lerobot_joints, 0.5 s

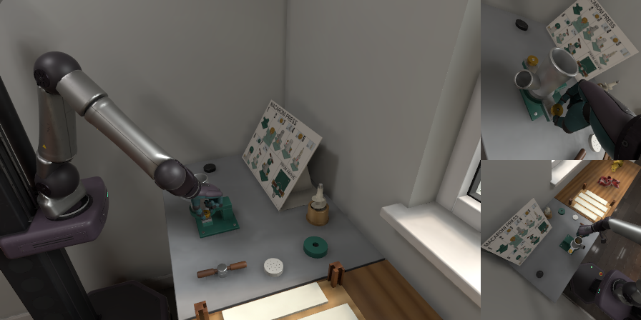R joints 33 25 -3 108 53 47 -109, 475 -156 102, 0 -1 -100, 81 58 0, 11, tips 13 28 124, 16 64 125, 6 44 72, -10 41 64, -22 40 58. Torso joints 613. Base. Camera 403 -882 700, 22 84 -50, 96 -28 -5
{"j1.pos": 32.6, "j2.pos": 24.6, "j3.pos": -3.2, "j4.pos": 108.1, "j5.pos": 53.1, "j6.pos": 47.1, "j7.pos": -108.6, "grip.pos": 11, "thumb_x.pos": 13.1, "thumb_y.pos": 28.5, "thumb_z.pos": 124.3, "index_x.pos": 16.1, "index_y.pos": 64.0, "index_z.pos": 125.4, "middle_x.pos": 6.3, "middle_y.pos": 44.4, "middle_z.pos": 72.0, "ring_x.pos": -10.0, "ring_y.pos": 41.3, "ring_z.pos": 63.6, "little_x.pos": -21.8, "little_y.pos": 40.3, "little_z.pos": 57.7, "t1.pos": 613.4, "forward.pos": 0.0, "left.pos": 0.0, "turn_left.pos": 0.0}

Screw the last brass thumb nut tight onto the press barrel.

{"j1.pos": 32.5, "j2.pos": 24.5, "j3.pos": -3.2, "j4.pos": 108.2, "j5.pos": 52.9, "j6.pos": 47.1, "j7.pos": -108.5, "grip.pos": 17, "thumb_x.pos": 2.5, "thumb_y.pos": 25.8, "thumb_z.pos": 124.3, "index_x.pos": 26.3, "index_y.pos": 66.8, "index_z.pos": 125.4, "middle_x.pos": 6.3, "middle_y.pos": 44.4, "middle_z.pos": 71.1, "ring_x.pos": -10.0, "ring_y.pos": 41.3, "ring_z.pos": 63.6, "little_x.pos": -21.6, "little_y.pos": 40.3, "little_z.pos": 57.8, "t1.pos": 613.5, "forward.pos": -0.1, "left.pos": 0.1, "turn_left.pos": 0.0}
